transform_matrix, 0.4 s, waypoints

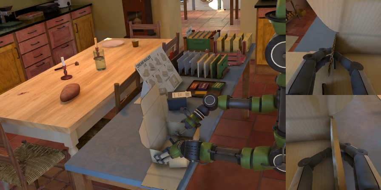R 583 -125 29, 73 -5 -68, 1 -100 9, 9, tips 0 -12 143, 12 14 146, -12 13 145. L 585 127 42, 85 1 -53, 1 -100 0, 0, tips 0 6 145, 12 -8 147, -12 -9 147. Base. Camera 49 1240 915, 42 -81 -41, -90 -42 -11
right matrix: 0.680 0.015 0.733 0.583 0.076 -0.996 -0.051 -0.125 0.729 0.090 -0.678 0.029; gripper: 0.009; thumb: 0.000 -0.012 0.143; index: 0.012 0.014 0.146; middle: -0.012 0.013 0.145
left matrix: 0.525 0.007 0.851 0.585 0.001 -1.000 0.008 0.127 0.851 -0.004 -0.525 0.042; gripper: 0.000; thumb: 0.000 0.006 0.145; index: 0.012 -0.008 0.147; middle: -0.012 -0.009 0.147
base: 0.000 0.000 0.000

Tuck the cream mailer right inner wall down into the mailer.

right matrix: 0.682 0.014 0.731 0.586 0.075 -0.996 -0.052 -0.127 0.728 0.090 -0.680 0.025; gripper: 0.007; index: 0.012 0.013 0.146
left matrix: 0.527 0.007 0.850 0.588 0.000 -1.000 0.008 0.125 0.850 -0.004 -0.527 0.040; thumb: 0.000 -0.010 0.138; index: 0.012 0.002 0.143; middle: -0.012 0.006 0.139
